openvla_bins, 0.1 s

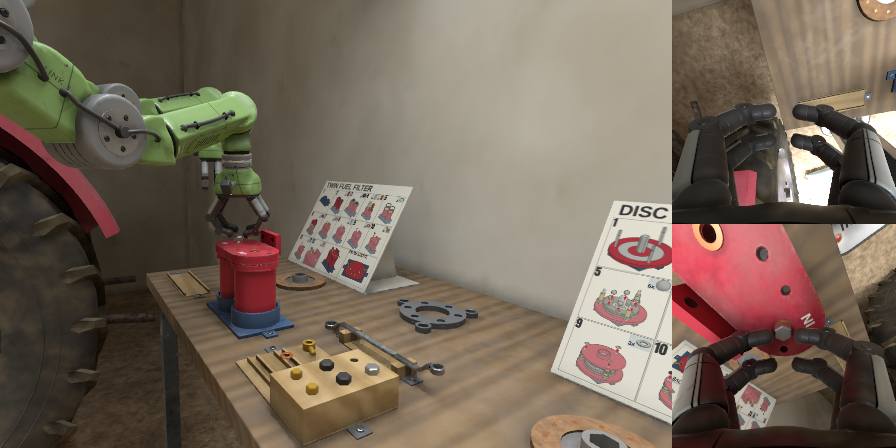R -208 26 868, -2 96 27, -100 -3 1, 18, tips 19 -17 130, 18 17 131, -18 16 130, -18 -16 130. L -368 -95 1180, -2 99 13, 33 13 -93, 15, tips 19 15 131, 18 -16 131, -18 -15 131, -18 16 131. Base. Camera 1109, 2 -99 -14

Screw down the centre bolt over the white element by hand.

126 128 128 128 106 125 36 128 128 128 128 128 128 128 128 128 128 128 128 128 128 128 128 128 128 31 128 128 128 128 128 128 128 128 128 128 128 128 128 128 128
